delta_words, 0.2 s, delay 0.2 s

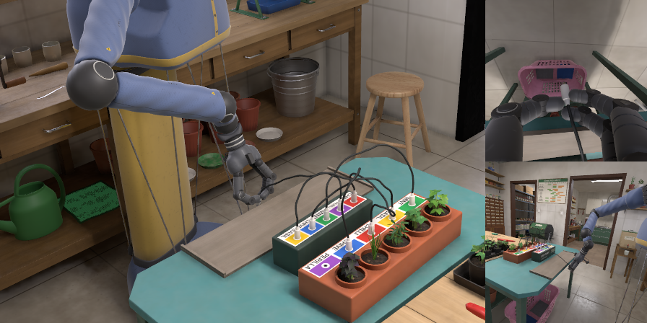R -20 1118 1825, 35 91 -22, 74 -13 66, 0, tips 0 -14 159, 15 13 161, -15 3 157. Base. Camera 1878, -3 47 88, 100 7 0

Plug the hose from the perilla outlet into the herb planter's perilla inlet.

R left 21 up 77 near 18 tipaway 2 ccw 1 tipleft 3 close 1t500508495i500490495m500499500
